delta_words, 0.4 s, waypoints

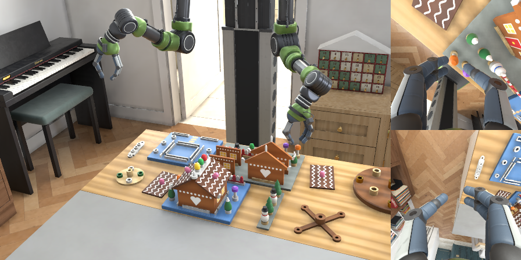R -398 629 1669, -15 98 -14, 98 13 -18, 29, tips 0 -24 145, 12 23 146, -12 23 146. L 336 859 1458, 0 100 0, -96 0 -26, 27, tips 0 23 145, 12 -21 146, -12 -21 146. Base. Camera 951, -3 48 88, 100 7 0

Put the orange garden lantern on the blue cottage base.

R open 1t500500500i500500500m500500500 L right 2 down 30 tipaway 0 open 1t500500500i500500500m500500500 B500500500
